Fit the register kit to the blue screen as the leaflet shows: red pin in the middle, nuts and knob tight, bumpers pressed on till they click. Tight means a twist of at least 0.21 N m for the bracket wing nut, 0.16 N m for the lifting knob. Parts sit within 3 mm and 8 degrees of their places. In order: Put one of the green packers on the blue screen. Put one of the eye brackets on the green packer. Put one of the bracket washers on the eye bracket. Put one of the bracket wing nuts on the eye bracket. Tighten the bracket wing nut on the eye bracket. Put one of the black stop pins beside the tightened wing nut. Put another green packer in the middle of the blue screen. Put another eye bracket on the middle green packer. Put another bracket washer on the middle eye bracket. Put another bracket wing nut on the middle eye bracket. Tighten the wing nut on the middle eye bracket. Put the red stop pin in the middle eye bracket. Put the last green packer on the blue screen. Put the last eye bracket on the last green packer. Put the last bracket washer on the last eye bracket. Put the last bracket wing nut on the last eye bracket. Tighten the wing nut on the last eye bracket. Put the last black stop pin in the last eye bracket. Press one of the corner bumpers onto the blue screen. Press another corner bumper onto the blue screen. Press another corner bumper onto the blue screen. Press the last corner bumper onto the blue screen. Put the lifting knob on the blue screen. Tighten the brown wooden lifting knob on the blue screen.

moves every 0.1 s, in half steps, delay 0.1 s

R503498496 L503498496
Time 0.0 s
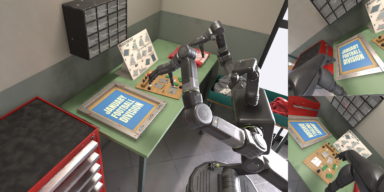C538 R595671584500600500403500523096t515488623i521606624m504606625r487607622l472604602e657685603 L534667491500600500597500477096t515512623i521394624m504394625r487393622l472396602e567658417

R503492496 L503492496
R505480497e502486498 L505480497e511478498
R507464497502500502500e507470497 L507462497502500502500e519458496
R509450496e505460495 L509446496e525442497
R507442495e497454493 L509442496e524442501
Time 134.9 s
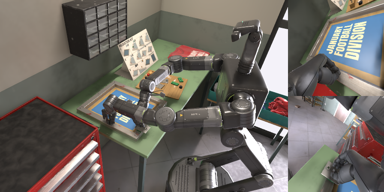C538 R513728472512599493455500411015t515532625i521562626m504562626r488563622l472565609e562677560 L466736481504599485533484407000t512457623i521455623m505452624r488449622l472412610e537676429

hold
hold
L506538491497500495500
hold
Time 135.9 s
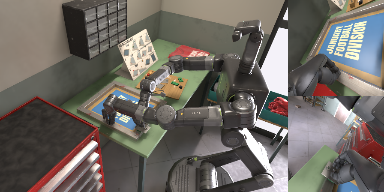C538 R513728472512599493456499410015t515532625i521562626m504562626r488563622l472565609e562677560 L466736481504599484533484407000t513457623i521455623m505452624r488449622l472412610e537676431

R494502499
hold
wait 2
R498506500
R498514500
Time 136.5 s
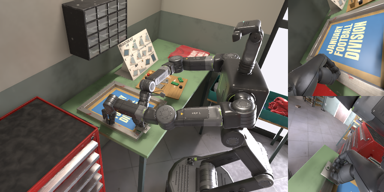C538 R512728472512599493456499410015t515532625i521562626m504562626r488563622l472565609e562677559 L466736481504599484533484407000t513457623i521455623m505452624r488449622l472412610e537676431

R496518499
R496516501
R498510502
R498508502
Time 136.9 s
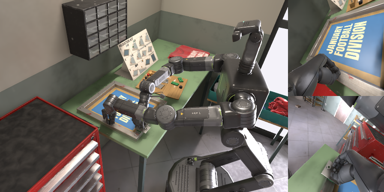C538 R512731472512599493456499410015t515532625i521562626m504562626r488563622l472565609e562678559 L466736481504599484533484407000t513457623i521455623m505452624r488449622l472412610e537676431

hold
hold
hold
Rt500504500i500497500m500496500r500497500l500496500
Rt500506500i500494500m500494500r500495500l500494500
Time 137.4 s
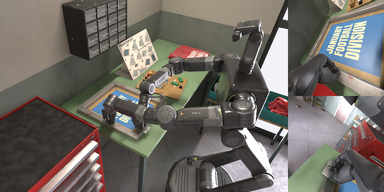C538 R512732472512599493456499410015t515532625i521562626m504562626r488563622l472565609e562679559 L466736481504599484533484407000t513457623i521455623m505452624r488449622l472412610e537676431

Rt500506500m500494500r500495500
Rt500506499i500494499m500499499r500495500l501494500
Rt500506500i500494500r500495500l501494500
Rt500505500i500495500r500495500l500495500
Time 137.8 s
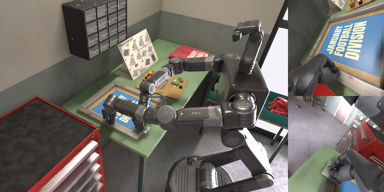C538 R512731472511599493456499410004t515538625i521556625m504559626r488557622l472558609e562679559 L466736481504599484533484407000t513457623i521455623m505452624r488449622l472412610e537676431

Rt500503499i500498499m500497499r500495500
Rt502516493i499492496m500493498
Rt503526486i499487493m501490496
Rt504530483i499484492m501489495r501494497
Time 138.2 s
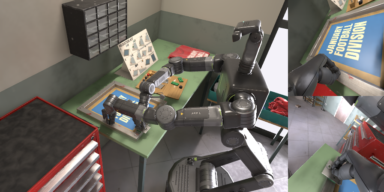C538 R512732472512599493456499410000t515542624i521553625m504559625r488552622l472553609e562679559 L466736481504599484533484407000t513457623i521455623m505452624r488449622l472412610e537676431

Rt504530482i499484492m501487494r501496498
Rt506529480i496484491
R498498498500514498500t505524484i495488493m501486493r500499499
R494498497500536498500t506519489i499490495m501489495
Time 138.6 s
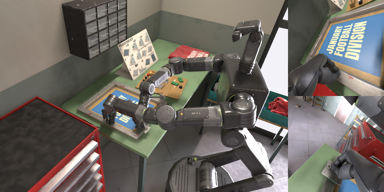C538 R512732472512599493456499410000t513552620i521548623m503559626r489547620l472553609e562679559 L466736481504599484533484407000t513457623i521455623m505452624r488449622l472412610e537676431

R495498495500554498500t504512494i498494497m501490496r500501500
R495498495500560500500t502507497i497498499m501492497
R493500495500562500500r500502501
R493500497500564500500
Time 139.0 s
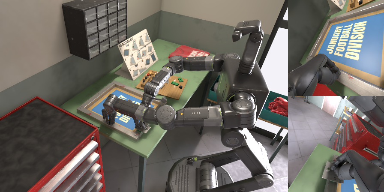C538 R512732471510599491432500427000t513551620i522548623m503559626r488548620l472553609e563678561 L466736481504599484533484407000t513457623i521455623m505452624r488449622l472412610e537676431

R490500498500566498500t504511495i499495498m501491496
R488500498500564500500t505515492i499493496m501490495e496512477
R488500500500564500500t506519489i499491495m501488495r500499500e494512470
R488500500500564500500t506523486i498489494m501487494e494512466
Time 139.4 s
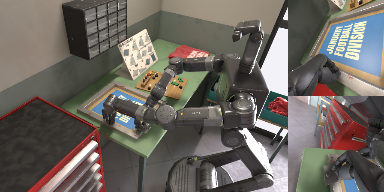C538 R511732470505599488408500461000t513550621i521548623m503559626r488549620l472553609e563680558 L466736481504599484533484407000t513457623i521455623m505452624r488449622l472412610e537676431

R490500500500560500500t507526483i498488493m501486493r500498499e493514462
R489500502500552500500t508528480i498485492m502485493r500497499
R491500504500546498500r500498499
R491498502500542498500l500499500
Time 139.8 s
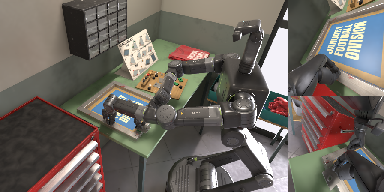C538 R510732470499599486400499499000t512552620i521547622m503559626r488547620l472553609e561682552 L466736481504599484533484407000t512457623i521455623m505452624r488449622l472412610e537675432

R491498502500542498500
R491500502500542500500t507528481m500484492r500499500
R491500502500538500500
R493500503500530500500e495500473
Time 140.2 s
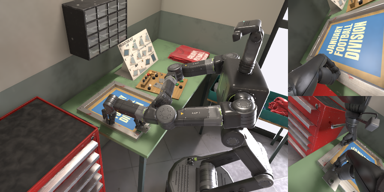C538 R509732470495599487404499527000t513551620i521546622m504560626r488546619l472552609e561685545 L466736481504599484533484407000t513457623i521455623m505452624r488449622l472412610e537675432

R495498505498520498500t507526483i499488493m503485493r500501500
R495498503i499487493r500502501
Rt508528481i499486492m503484492r500501501
Rr500499499
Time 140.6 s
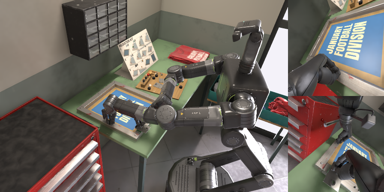C538 R508732470494599488409499541000t512552620i520546622m502559626r488546620l472552609e560685541 L466736481504599484533484407000t513457623i521455623m505452624r488449622l472412610e537676431

Rr500499499
R497500504500498500500t506522487i499490494m502488494r500500499
R496500501500488500500t502508496i500496498m501496498r500501501
R496500499500478500500t500499500i500501500m500501500r500501501l500501500
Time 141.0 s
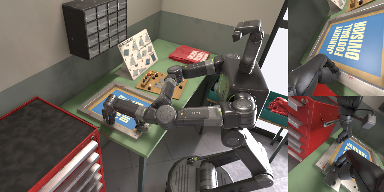C538 R508732470494599488409499541000t512552619i521546622m502559626r488546619l472552609e560685541 L466736481504599484533484407000t513457623i521455623m505452624r488449622l472412610e537676431

R496500499500480498500t499498500i499502500m500502500r500502501l500502500
Rt500498500i499502500m500502500r500503500l500503500
R498498500t500498500i500503500m501502500r500504500l500503500
R498494502t501492501i499508501m500506500r500508501l500506500
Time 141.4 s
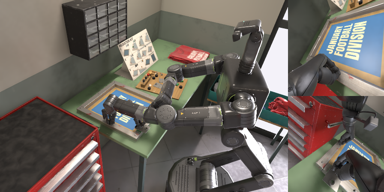C538 R508732470495599488405499532000t511550620i521547622m501561626r488548620l472554609e560684543 L466736481504599484533484407000t512457623i521455623m505452624r488449622l472412610e537676431

R498486502t502487504i500511503m501505500r500510501l500507500
R496480501t503485505i500513504m502504500r500510501l500507500
R498476502t504485505i500512504m503500500r499507501l501506500
R500474502t503492502i500506502m502497500r499504501
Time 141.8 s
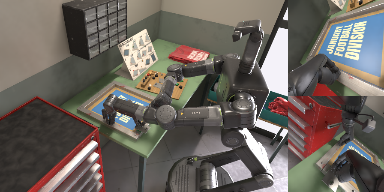C538 R508729470495599488405499532006t512540622i521556624m502566626r488558621l472561609e560683543 L466736481504599484533484407000t512457623i521455623m505452624r488449622l472412610e537676431

R503478515502502498500m501496500
R506486530507506497500t501498500r500501500
R509492538509508496500e499486518
R511494539509508496500
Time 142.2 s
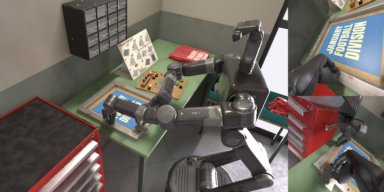C538 R509725473496599489406499533015t515533624i521562626m504563626r487562622l473565609e559682545 L466736481504599484533484407000t512457623i521455623m505452624r488449622l472412610e537676431

R511494539509508496500
R510496541511508496500
R510494541511508496500
R509494538509508496500
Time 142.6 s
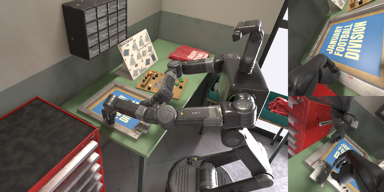C538 R511724480498600496408499538015t515532624i521562626m504563626r487563622l473565609e560680548 L466736481504599484533484407000t512457623i521455623m505452624r488449622l472412610e537676431

R505496525507506495500
hold
hold
hold
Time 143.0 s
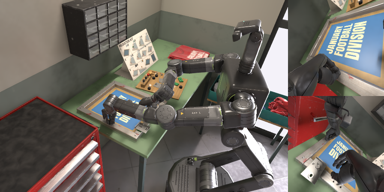C538 R513723486500600501409499542015t515532624i521562626m504563626r487563622l473565609e560679550 L466736481504599484533484407000t512457623i521455623m505452624r488449622l472412610e537676431

hold
hold
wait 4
R497502495498470500500m500499500l500499500
R498502491496442501500e512488551
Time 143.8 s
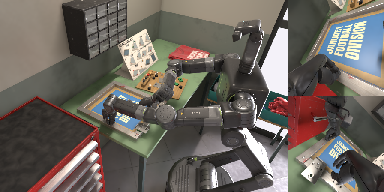C538 R513723486500600501409500541015t515532624i521562626m504563626r487563622l473565609e560679550 L466736481504599484533484407000t512457623i521455623m505452624r488449622l472412610e537676431

R496502491494424501500e516484564
R496500489494420501500e518486563
R496500487494420499500e520490557
R496500487494420499500e519488549
